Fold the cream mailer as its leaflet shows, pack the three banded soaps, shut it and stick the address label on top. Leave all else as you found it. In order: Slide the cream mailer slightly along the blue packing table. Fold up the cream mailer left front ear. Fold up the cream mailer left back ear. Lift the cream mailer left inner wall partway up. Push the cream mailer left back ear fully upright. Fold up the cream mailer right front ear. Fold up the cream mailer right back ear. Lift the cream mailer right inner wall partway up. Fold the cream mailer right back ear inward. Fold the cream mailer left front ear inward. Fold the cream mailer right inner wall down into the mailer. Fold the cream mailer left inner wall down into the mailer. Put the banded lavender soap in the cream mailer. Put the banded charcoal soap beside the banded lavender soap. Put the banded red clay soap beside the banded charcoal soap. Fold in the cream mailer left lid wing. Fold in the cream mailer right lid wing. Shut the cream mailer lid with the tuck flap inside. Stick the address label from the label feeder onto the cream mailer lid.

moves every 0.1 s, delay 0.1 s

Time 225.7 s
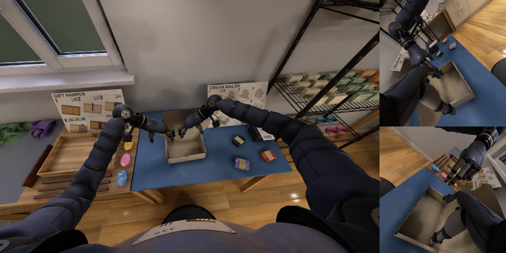C552 R503646349500600498401500484096t515488623i524605624m506606625r490540566l478539560e589587310 L466637334506600500402506483096t515510624i524397625m506396626r490461574l479461572e410619266 E495552

Lr500499496
Lr500500498
Ll500500499
Lr500500499
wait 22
R518504494500504500500t500502501i500498501m500498500 L492502499497490498500t500495501i500506501m500506500
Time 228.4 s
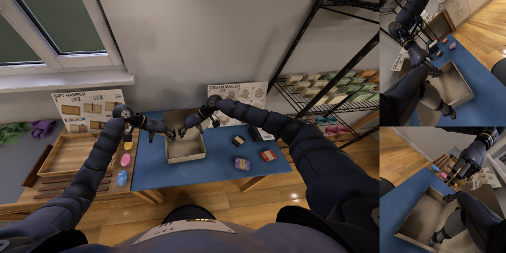C552 R503646349500600498401500484096t515488623i524605624m506606625r490540566l478539560e589587310 L466637334506600500402506483096t515512623i523395624m506394625r490460566l478461560e410619267 E495552

R538509488500507500500 L483504499495480495500t500488501i500512501m500512500
R555513482501510500500m500498500 L479506497493475494500i500511500m500512500
R562514479501511500500 L479506497493474494500t500487500i500507499m500512500
R565515478501512500500e552490457 L478506498493474494500t500488500i500508499m500512500
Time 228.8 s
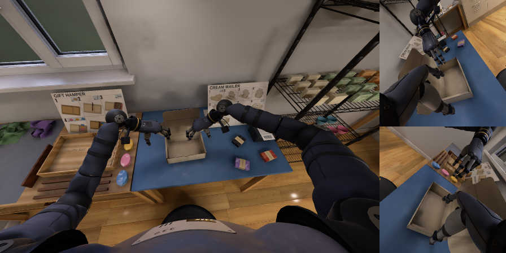C552 R520650343500600499400500495096t515490624i524604625m506604625r490540566l478539560e607587298 L460639334514599495411510456079t515501624i523407626m506406625r490460566l478461560e407622257 E495552

R565516479501512500500e547486456 L477507498493474495500t500487500i500511500m500512500
R565517478500511500500e541484456 L477507498492474495500t500487500i500511500m500512500
R564517477500511500500 L477507498492474494500t500488500i500512500m500512500
R564517476500511500500 L478506498493474494500t501499500i500501500m500501500e505507476
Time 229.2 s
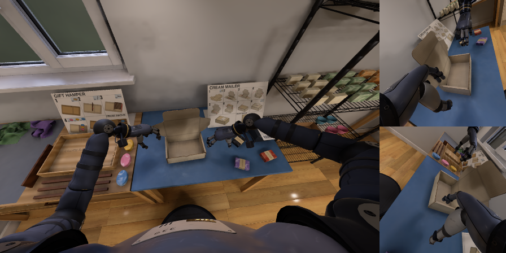C552 R548657334500600500401500512096t515490624i524604625m506604625r490540566l478539560e626580279 L450642333525596492436510424050t515486624i523419625m506421625r490460566l478461560e406625246 E495552

R562518476500510500500 L478507498493474494500t501489498i500507499m500506498r500499498l501500498e508507477
R556524479499509500500 L478507497493475495500t500498500i500505500m500503500r500499500l501500500
R547529483499508500500 L479507497493476495500t500497500i500505500
R530532490500505500500 L481506499494478495500t500496500i500502500m500502500r500500501
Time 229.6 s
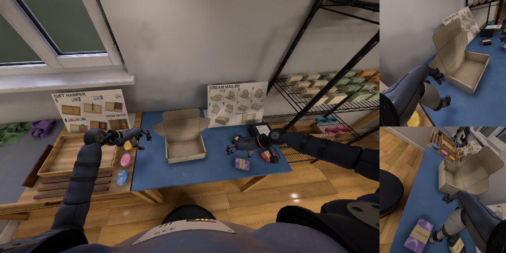C552 R573666325499600500403500526096t515490624i524604625m506604625r490540566l478539560e633574266 L441645332536593494469506405036t515478624i523427625m506427625r490460566l479461559e409628237 E495552

R514530495 L484505499495481496500t501482496i500508498m500508497r500500497l500500498
R504519498 L490503499496489498500t500497500i500502500m500502500r500500499l500500499
R501507500500500499500 Lt500506501i500499500m500498501r500500501l500500501
Lr500500502l500500501
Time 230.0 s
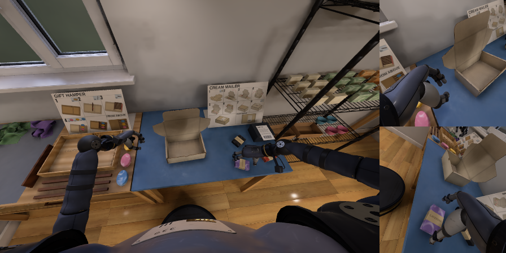C552 R579676323499600500404499529096t515490624i524603625m506604625r490540566l478539560e632578265 L436646331543590497491500400023t515470623i523431625m506431624r490460565l479461558e411628234 E495552

hold
hold
hold
R499499500
hold
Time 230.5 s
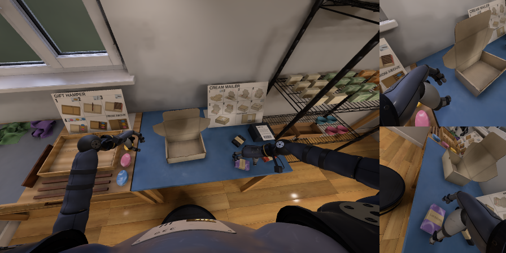C552 R579676323500600500404500529096t515490624i524603625m506604625r490540566l478539560e632578265 L436646331542591496491500400036t515479624i523428625m506428625r490460566l479461559e411628234 E495552

R500499500 L500499499
hold
hold
hold
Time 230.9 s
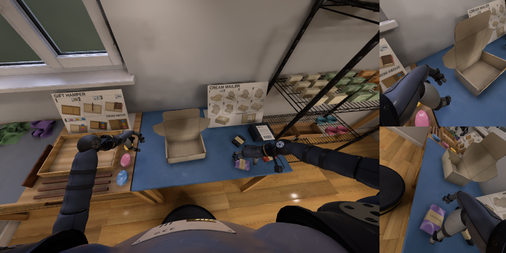C552 R579676323500600500404500529096t515490624i524604625m506604625r490540566l478539560e632578265 L436646331542591496491500400036t515479624i523428625m506428625r490460566l479461559e411628234 E495552

R501510500500499500500m500499500
R502520500500498500500t500502500i500498500
R501523500t500507502i500497501m500497501
R500519500t500505500i500497500m500496500
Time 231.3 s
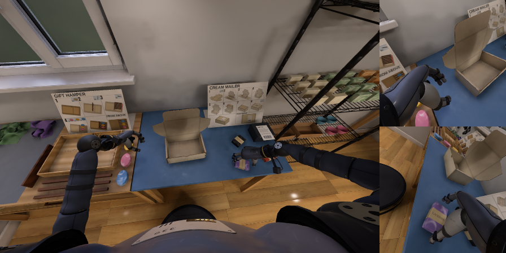C552 R580682323500600500404500527095t515492624i524602625m506603625r490540566l478539560e630582267 L436646331542591496491500400036t515479624i523428625m506428625r490460566l479461559e411628234 E495552

R500514499t500511500i500490500m500489500
R500509499t500509500i500489500m500489500 L500500500
Rt500505500i500491500m500490500
R500501500t500506501i500500501m500499500r500500499
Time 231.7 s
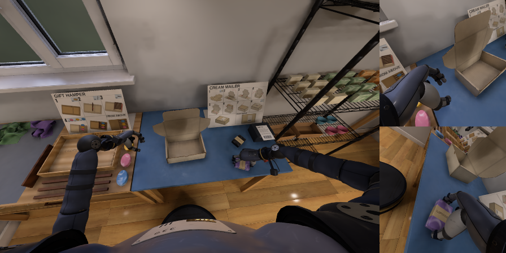C552 R580686323500600500404500527079t515500624i524593625m506593625r490540566l478539560e629585267 L436646331542591496491500400036t515479624i523428625m506428625r490460566l479461559e411628234 E495552

R500501500t500518501i499496501m500495500r500500497l501500497
Rt501528500i499491501m500491499
Rt501526500i499489501r500500497
Rt501526499i499487501m500487499r500500497l501500497
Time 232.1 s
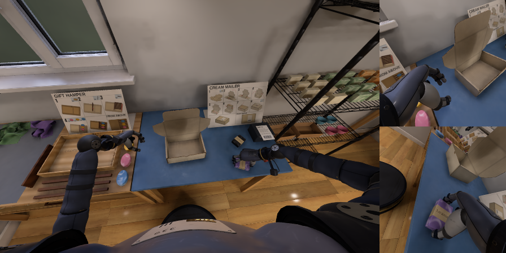C552 R580686323500600500404500527077t515502625i523594626m506594625r490540563l479539557e629585267 L436646331542591496491500400036t515479624i523428625m506428625r490460566l479461559e411628234 E495552

R499498500
R499483500r500500497
R498465501r500501497l500500498
R491450505500502500500e512468498
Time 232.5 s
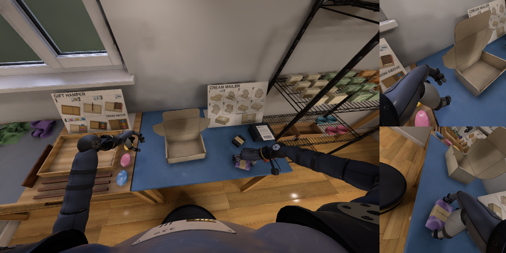C552 R579679323500600500404500527077t515502625i523594626m506594625r490540560l479539554e631580266 L436646331542591496491500400036t515479624i523428625m506428625r490460566l479461559e411628233 E495552

R480448508500505500500r500501498l500500498
R472462511500511500500
R468481512500516500500r499501498l500501498
R467490513499519501500
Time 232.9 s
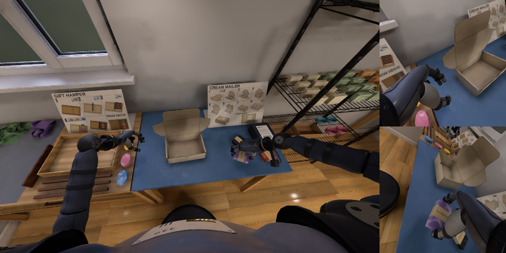C552 R569664327501600500409501541077t515502625i523594626m506594625r490541557l479540552e633573267 L436646331542591496491500400036t515479624i523428625m506428625r490460566l479461559e411628234 E495552

R465491514499519501500
R462492515500519500500r500502499l500501499
R459494515500519500500
R454495516500520500500e480535515
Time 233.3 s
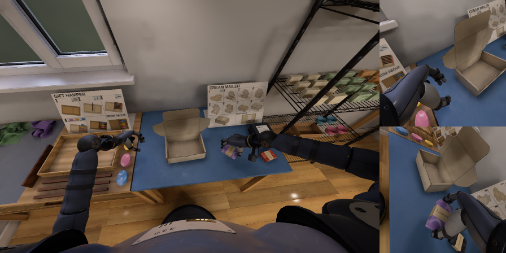C552 R553661333500600499423501564077t515502625i523594626m506594625r490543556l478541551e628579273 L436646331542591496491500400036t515479624i523428625m506428625r490460566l479461559e411628234 E495552

R446495517501522500500
R439496516501522500500
R434497512501519500500
R433499509500517500500
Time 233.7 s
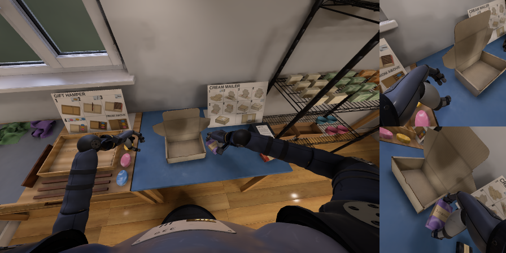C552 R528659340499600500446500584077t515502625i523594626m506594625r490543556l478541551e612599282 L436646331542591496491500400036t515479624i523428625m506428625r490460566l479461559e411628234 E495552

R433500507500516500500e439537524
R434500506500515499500e434531523
R434499506500515499500e429526520
R435501505500515500500e428521515
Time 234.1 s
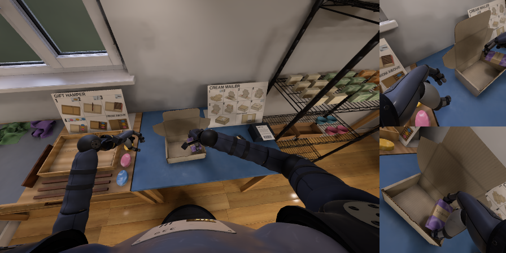C552 R500659342500600499466500594077t515502625i523594626m506594625r490543556l478541551e585613291 L436646331542591496491500400036t515479624i523428625m506428625r490460566l479461559e411628234 E495552

R440503506501515500500e430514510
R451508506501512499500e441508505
R467515505500507500500e461504501
R483517503500502500500
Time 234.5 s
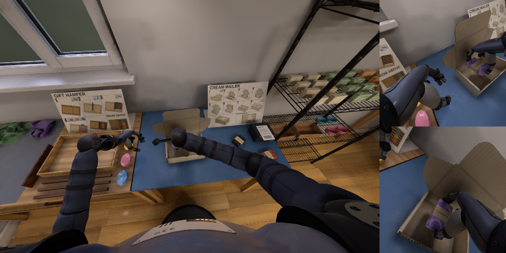C552 R479662345500600500483500599077t515502625i523594626m506594625r490543556l478541551e561617294 L436646331542591496491500400036t515479624i523428625m506428625r490460566l479461559e412628234 E495552

hold
R500502500
R501500500
hold
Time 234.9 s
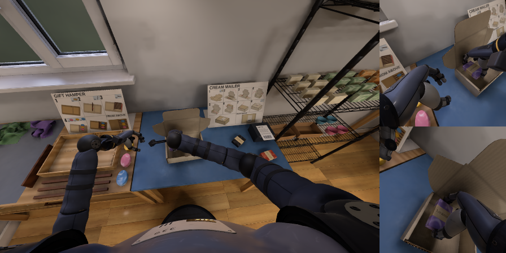C552 R477665345500600500483500599077t515502625i523594626m506594625r490543556l478541551e558617294 L436646331542591496491500400036t515479624i523428625m506428625r490460566l479461559e411628234 E495552

R500506500
R500517500
R501528499
R500534499
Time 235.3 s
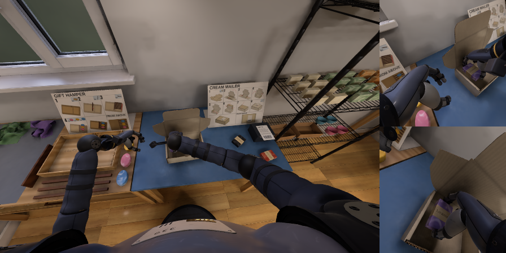C552 R477672345500600500483500599077t515502625i523594626m506594625r490543556l478541551e558619292 L436646331542591496491500400036t515479624i523428625m506428625r490460566l479461559e411628234 E495552

R500533499
R500527500
R500520500
R500513499
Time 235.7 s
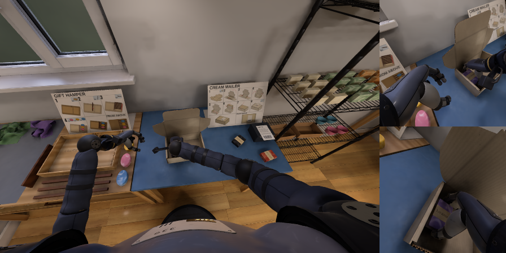C552 R477684345500600500483500599077t515502625i523594626m506594625r490543556l478541551e555621289 L436646331542591496491500400036t515479624i523428625m506428625r490460566l479461559e411628234 E495552

R500507500
hold
hold
hold
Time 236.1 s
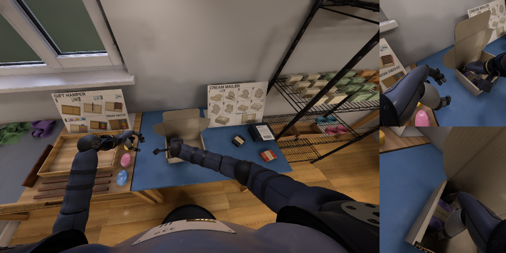C552 R477685345500600500483500599077t515502625i523594626m506594625r490543556l478541551e554621289 L436646331542591496491500400036t515479624i523428625m506428625r490460566l479461559e411628234 E495552

R500500500
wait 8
Rt501513500i500494500m500494500
R500501500t499500500i500499500m500499500
Rt500499500i500502500m500502500
R500501500t500498500i500503500m500503500
Rt500497501i500501501m500504500
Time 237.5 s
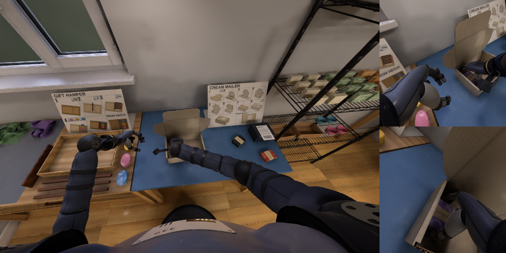C552 R477686345500600500483500599081t515500625i524596626m506596625r490543556l478541551e554621288 L436646331542591496491500400036t515479624i523428625m506428625r490460566l479461559e411628234 E495552

Rt500494500i500503500m500506500r500499502l500499501
Ri500504500r500497503l500499503
Rt500496499r500499505l501498506
Rr500499503
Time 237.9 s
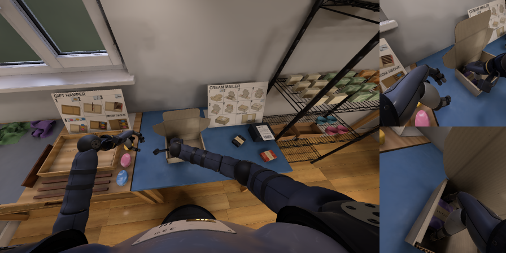C552 R477686345500600500483500599092t515494625i524601626m506601625r490541559l478540554e554621288 L436646331542591496491500400036t515479624i523428625m506428625r490460566l479461559e411628234 E495552

Ri500501500r500501505
Rr500499505l500500502
Rl500500502
R500493500m500501500r500499503
